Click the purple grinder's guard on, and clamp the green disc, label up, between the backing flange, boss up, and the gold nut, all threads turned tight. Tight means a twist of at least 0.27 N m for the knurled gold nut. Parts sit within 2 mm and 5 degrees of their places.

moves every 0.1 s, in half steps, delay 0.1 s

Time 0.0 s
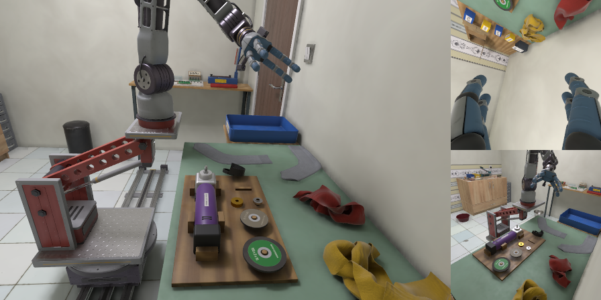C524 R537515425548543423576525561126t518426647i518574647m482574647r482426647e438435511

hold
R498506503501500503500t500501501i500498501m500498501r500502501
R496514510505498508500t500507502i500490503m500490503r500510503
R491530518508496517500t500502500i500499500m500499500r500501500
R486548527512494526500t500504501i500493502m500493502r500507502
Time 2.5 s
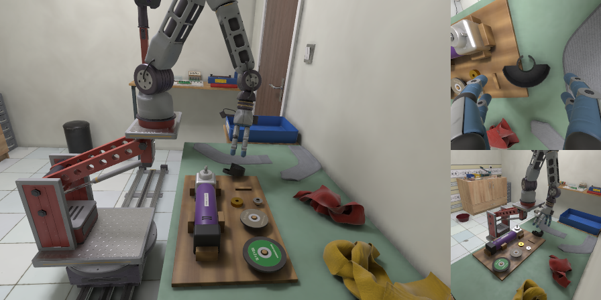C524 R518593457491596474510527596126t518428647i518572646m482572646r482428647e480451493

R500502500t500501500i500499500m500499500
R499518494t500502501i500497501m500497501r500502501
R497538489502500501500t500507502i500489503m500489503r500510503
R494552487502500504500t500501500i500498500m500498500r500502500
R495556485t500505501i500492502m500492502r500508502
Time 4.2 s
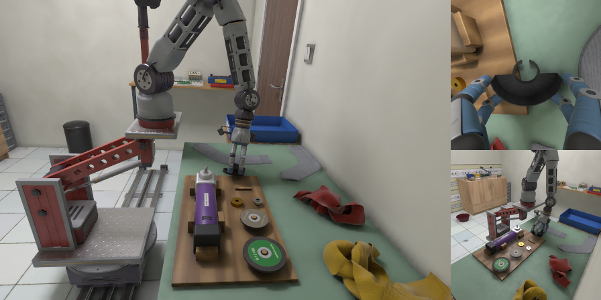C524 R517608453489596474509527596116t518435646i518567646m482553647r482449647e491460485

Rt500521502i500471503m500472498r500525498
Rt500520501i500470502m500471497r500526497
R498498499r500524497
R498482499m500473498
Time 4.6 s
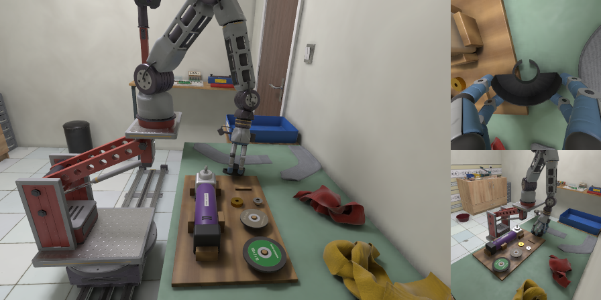C524 R517608453489596474509527596108t519440647i518563647m482549646r482454647e490460485

R500462500
R500430500
R498404499
R493394493501506498500
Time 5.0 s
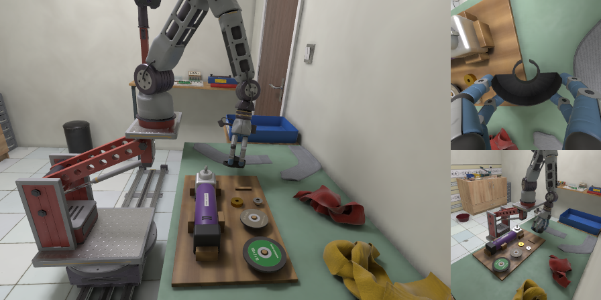C524 R516594453489596474509527596108t519440647i518563647m482549647r482454647e480452490

R488404481500518496500
R474430458502540489500
R459460437502560482500
R446482420503576476500
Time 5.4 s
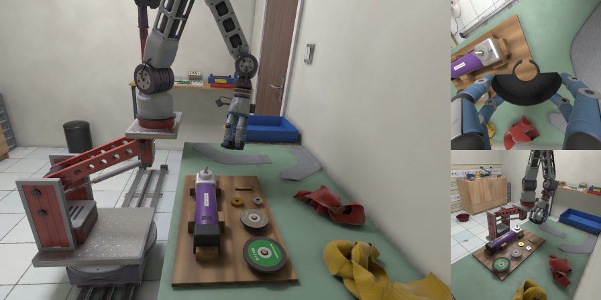C524 R511579445491597478538524590108t519440647i518563647m482549647r482454647e466445491

R440492411502586473500
R438496406501590475500
R439498408503588476500
R442502415505582477500
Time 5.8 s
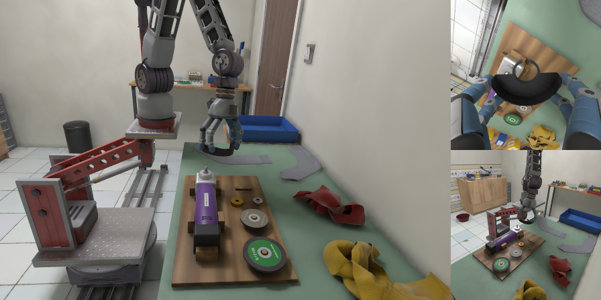C524 R498578425498599485588509546108t519439647i518563647m482549647r482454647e458445482

R447510425503572480500
R464526447501550487500
R480538471500526493500
R493536489499510497500
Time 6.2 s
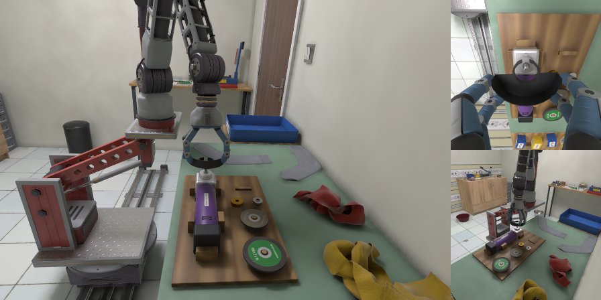C524 R490583414503599487600498509108t519439647i518563647m482549647r482454647e456448473

R497526498
R499514502500500500500
R502504501
hold
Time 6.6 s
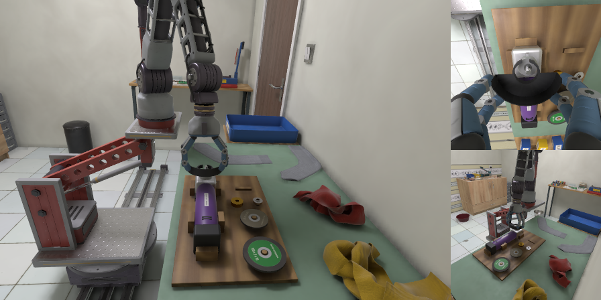C524 R490587413503599487600498507108t519439647i518563647m482549647r482454647e457449471

hold
hold
R502502501
R502506504503500499500
R504510505
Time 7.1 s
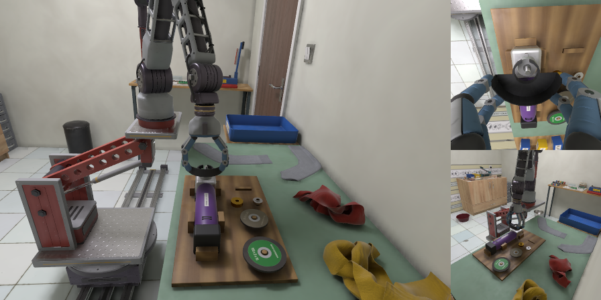C524 R490588414503599487600498507108t519439647i518563647m482549647r482454647e457450470

R501510503
R501510503
R500510500
R501510498
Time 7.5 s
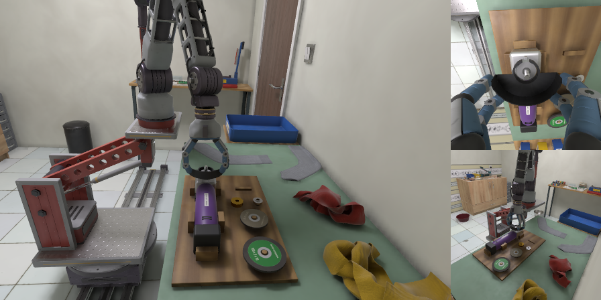C524 R491590414503599488600498507108t519439647i518563647m482549647r482454647e459451469

R500510500
R500510500
R500512500
R500510500
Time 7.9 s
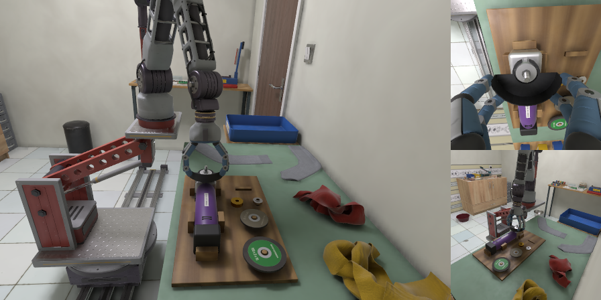C524 R491592414503599488600498507108t519439647i518563647m482549647r482454647e460452467

R500510500
R500510500
R500500500
hold
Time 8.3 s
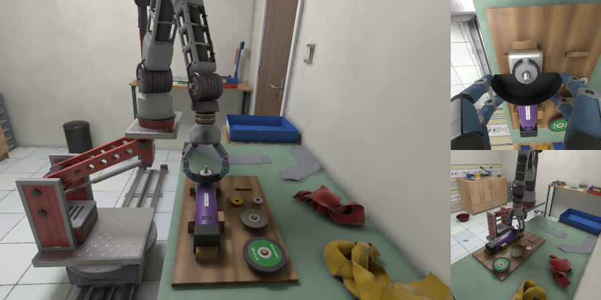C524 R491593414503599488600498507108t519439647i518563647m482549647r482454647e460452467

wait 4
Rt499516502i501477503m501479499r501518499
R500504500t500506501i500491502m500492500r500507500
Rt500499500i500501500m500501500r500499500
R500502500
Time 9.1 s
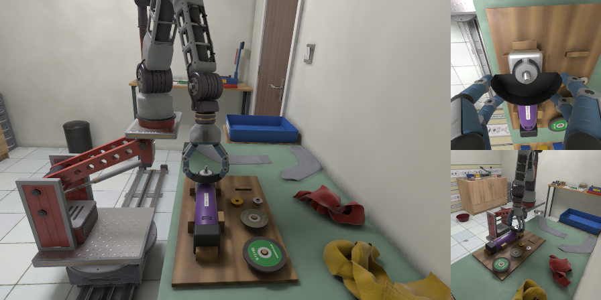C524 R491593414503599488600498507111t519438646i518565647m482551647r482453647e460452467

R500492500t500499500r500499500
R499482502i500500501m500501500
R500474500t500498500i500502500m500502500r500498500
R500472500503500499500t500507500i500501500m500501500r500501500
R500482500514500504500t500511500i500501499r500505500
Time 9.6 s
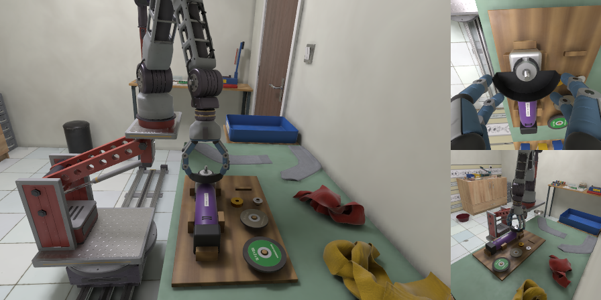C524 R491589414503599488600498507114t519436646i518566647m482552647r482451647e458450470

R500496504524500507500t500514500r500509500
R502502508518498504500t500513500r500511500
R500498512i500501500r500512500
R498500515t500506500r500510500
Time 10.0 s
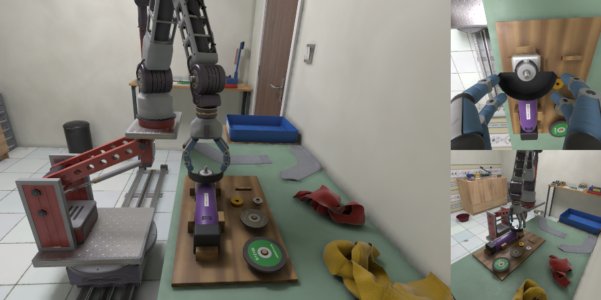C524 R491587416500600500600500508099t519452647i518567646m482552647r482460647e458451468

R499500516t500504500r500505500
R499500516t500504500r500504500
R499500516t500504500
R499500516t500505500
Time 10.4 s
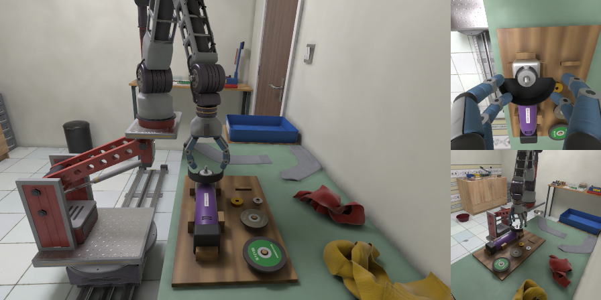C524 R490587419500600500600500508094t519458647i518568646m482552647r482468647e458450469

R501500514t500505500
R501500510t500507500
R500500507t500504500
R499502506t500504500
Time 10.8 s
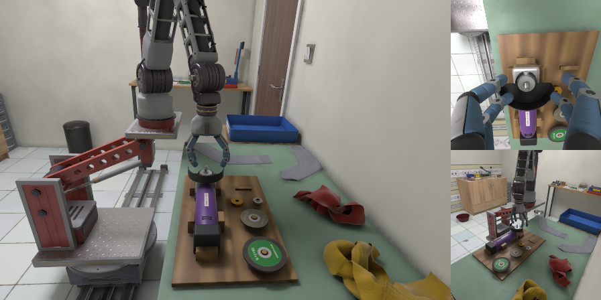C524 R490587422500600500600500508087t519465647i518568646m482552647r482469647e458449471

R500504504i500495501m500496500r500504499
R501508503t500509498i500483503m500485500r500514496
R499512502t500502500i500497500m500498500r500499500
R500514500i500498499m500498500r500496501
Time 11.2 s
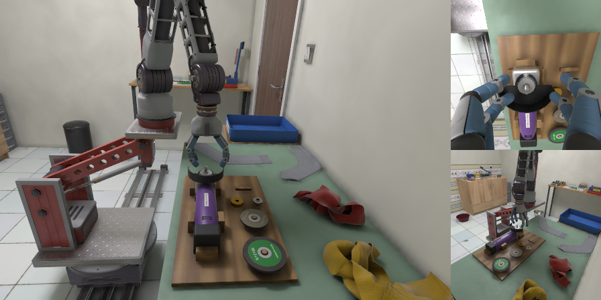C524 R490589423500600500600500508073t519471646i518559648m482545647r482476645e459450470

R500516500i500500498m500499500
R500520500i500494499m500493500
R500522500i500490500m500489500
R500522500i500489500m500488500
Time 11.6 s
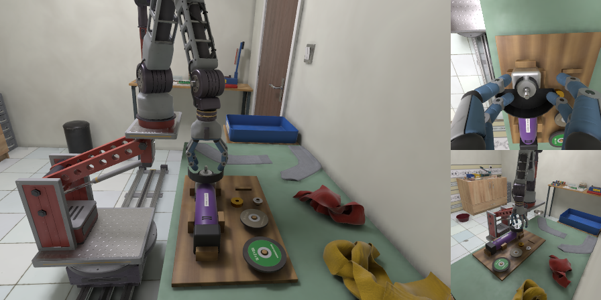C524 R490593423500600500600500508072t519469646i518557647m482542647r482469647e460452468

R500520500i500488500m500495500
R500518500i500488500m500496500
R500522500i500488500m500497500
R500526500i500488500m500497500
